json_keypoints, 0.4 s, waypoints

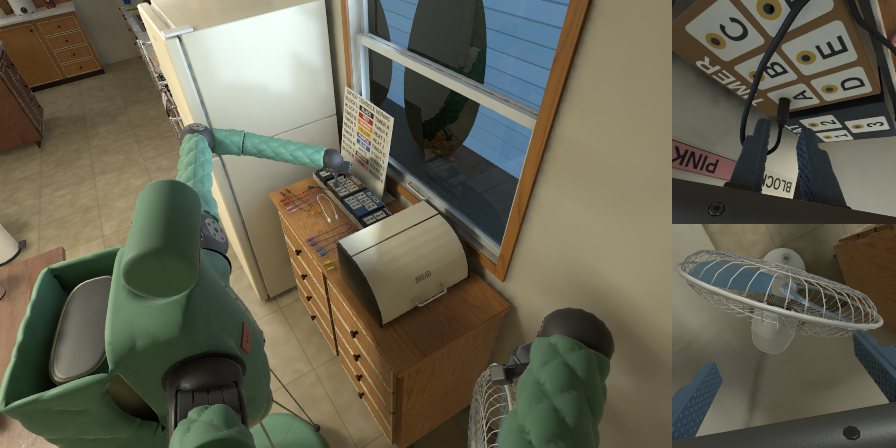R 621 -394 429, 0 0 -100, 0 100 0, 110. L 636 817 103, 33 56 -76, -84 54 3, 24. Base. Camera 280 -584 1142, 15 72 -68, 95 -29 -9
{"right": {"points": [621.2, -394.4, 548.7, 621.0, -459.3, 428.7, 620.9, -329.3, 428.8]}, "left": {"points": [596.5, 750.0, 194.1, 617.9, 829.1, 103.8, 654.6, 805.7, 102.4]}, "base": [0.0, 0.0, 0.000]}

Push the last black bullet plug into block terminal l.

{"right": {"points": [621.4, -394.0, 548.7, 621.3, -458.9, 428.6, 621.3, -328.9, 428.8]}, "left": {"points": [590.3, 756.8, 241.4, 609.5, 829.0, 145.0, 638.7, 797.6, 137.1]}, "base": [0.0, 0.1, 0.000]}
